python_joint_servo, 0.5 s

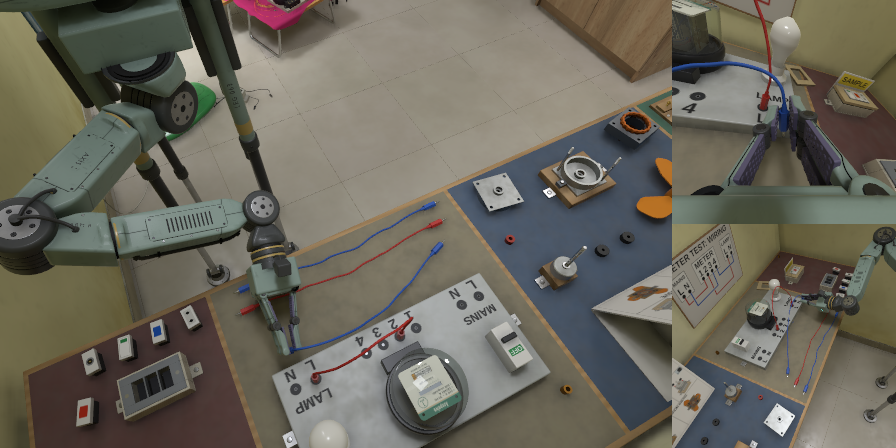R joints 43 100 -107 140 -165 93 92, 739 105 86, 94 -7 -34, 4 -95 31, 13. Torso joints 618. Base. Camera 958 147 836, -49 13 -86, 33 94 -4
arm.servo_j([0.755, 1.746, -1.872, 2.435, -2.875, 1.615, 1.605])
arm.gripper.move(0.013)
torso.move(0.618)
base.move(0.000, 0.000, 0.000)

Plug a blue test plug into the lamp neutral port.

arm.servo_j([0.480, 1.851, -2.068, 2.282, -2.861, 1.861, 2.105])
arm.gripper.move(0.000)
torso.move(0.617)
